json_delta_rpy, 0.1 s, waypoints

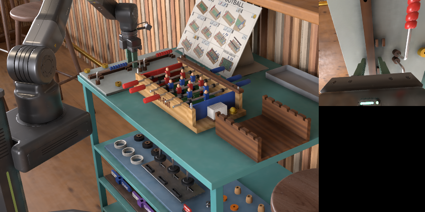R 643 126 26, 0 0 -100, -32 -95 0, 36. Base. Camera -849 -1341 897, 66 59 -46, 64 -77 -7

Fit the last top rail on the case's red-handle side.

{"arm": {"position": {"x": 0.0, "y": 0.1, "z": 0.1}, "rotation": {"roll": -0.2, "pitch": 0.1, "yaw": -0.8}, "grip": 0.00}, "base": {"forward": 0.3, "left": 0.4, "turn_left": 0.0}}
